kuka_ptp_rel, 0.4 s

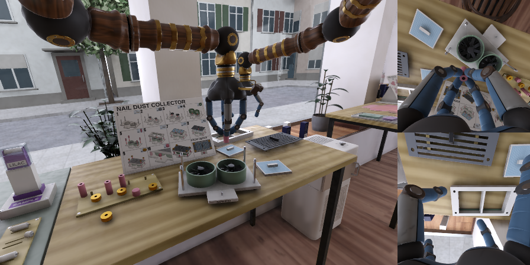R joints 53 73 -93 63 75 -80 -35, 779 -516 134, 0 0 -100, 68 73 0, 111, tips 0 -65 179, 146 0 158, 0 66 179, -146 0 158. L joints 5 72 -97 100 71 -87 64, 508 -174 177, 0 1 -100, -84 53 0, 13, tips 0 16 179, 16 0 178, 0 -17 179, -16 0 178. Torso joints 481. Base. Camera 8 219 378, 83 -47 -31, -51 -86 -6

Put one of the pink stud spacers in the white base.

R: PTP_REL {A1 -0.07, A2 0.01, A3 -0.02, A4 0.04, A5 -0.04, A6 -0.02, A7 0.12}
R: GRIP(112.4)
L: PTP_REL {A1 -7.13, A2 -0.23, A3 1.84, A4 -4.32, A5 0.49, A6 -0.31, A7 4.05}
L: GRIP(0.3)
